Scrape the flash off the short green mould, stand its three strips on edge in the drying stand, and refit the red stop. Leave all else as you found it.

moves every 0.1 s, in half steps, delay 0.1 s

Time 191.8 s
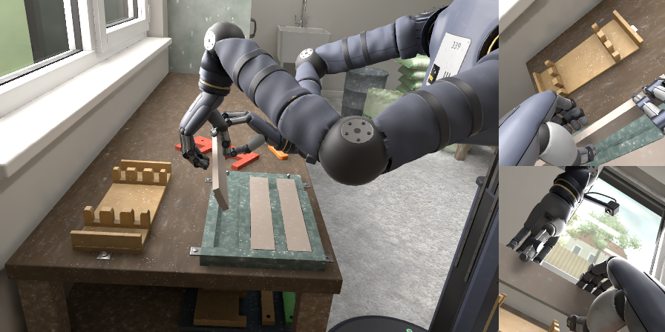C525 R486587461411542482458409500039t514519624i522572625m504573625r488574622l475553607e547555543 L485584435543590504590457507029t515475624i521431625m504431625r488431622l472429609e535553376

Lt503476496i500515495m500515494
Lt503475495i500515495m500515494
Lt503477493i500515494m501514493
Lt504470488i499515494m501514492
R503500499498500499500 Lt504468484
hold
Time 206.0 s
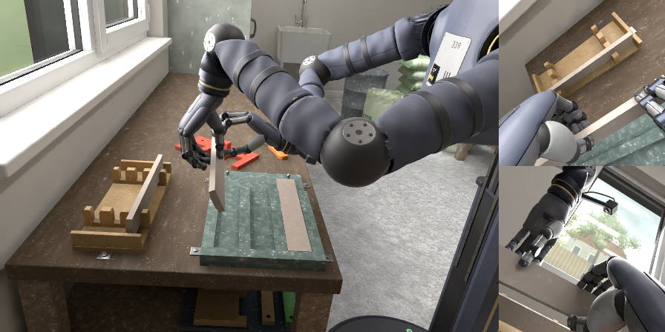C525 R486587461411541482458409500039t513519624i520573625m504574625r488575622l475552607e550561545 L484584435542591504591458505007t517463624i522441623m505441622r488430622l472429609e536554375

Rt500499500i500502500m500501500r500502500l500502500
Rt500498500i500503500m500503500r500503500l500503500
Rt501498499i500504500m500504500r500505500l500505500
Rt501493499i500507500m500508500r500508500l499509501
Rt502489500i500512500m500513500r500512500l498525503
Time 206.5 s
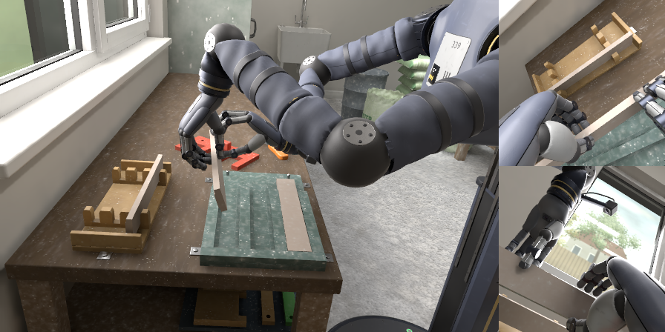C525 R487587461411541481458409500049t513514624i520578626m504579625r488580622l474558608e550561545 L484584435542591504591458506007t518463625i522441623m505442621r488430622l472429609e536554375

R502500501t501492500i500509500m500509500r500507500l499527503 L499498502
R509496508t501496500m500504500l499520501 L489498503499500502500
R521492516l501508499 L472500505499502506500
R539484529501500498500t501500500l500505499 L444502510499504513500
R553482537502502492500l499507498e517486544 L420504515499504518500
